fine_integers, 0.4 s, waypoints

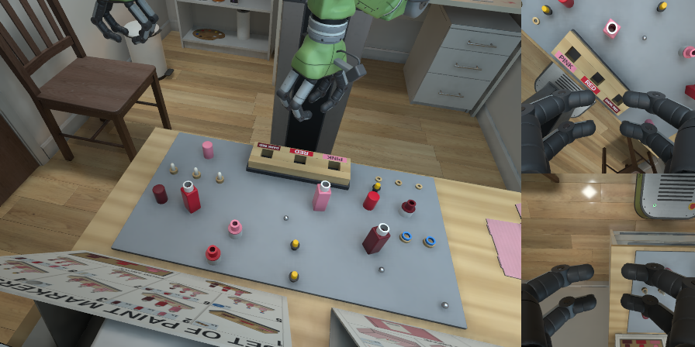R 291 -441 986, 0 0 -100, -5 100 0, 26, tips 18 -21 131, 18 21 130, -18 21 130, -18 -21 130. L 417 -3 963, 0 0 -100, 72 -69 0, 26, tips 18 21 130, 18 -21 130, -18 -21 130, -18 21 131. Base. Camera 913 -11 1326, -65 -11 -76, -21 98 4
29137,-44058,98602,739,-31379,-46,2608,1843,-2110,13085,1842,2098,13036,-1842,2098,13036,-1842,-2094,13035,41665,-257,96312,28885,12287,-84,2612,1842,2135,13004,1842,-2076,13043,-1842,-2076,13043,-1842,2084,13056,0,0,0

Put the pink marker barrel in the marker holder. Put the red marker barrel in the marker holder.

34629,-44423,94076,885,-31366,-85,2617,1843,-2094,13082,1842,2126,13048,-1842,2126,13048,-1842,-2120,13047,43061,1145,94591,25980,17619,52,2639,1842,2141,13003,1842,-2103,13056,-1842,-2103,13056,-1842,2110,13068,1,-10,-2
